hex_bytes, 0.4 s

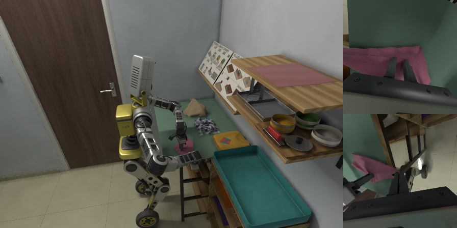R 86 1014 961, -8 85 52, 14 53 -84, 2. L 26 1031 1147, 0 100 0, -25 0 97, 19. Base. Camera 1826, -3 53 85, 100 5 0

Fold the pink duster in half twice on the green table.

800800800800800800FFF8057D07F47FF8037FCE66800800800
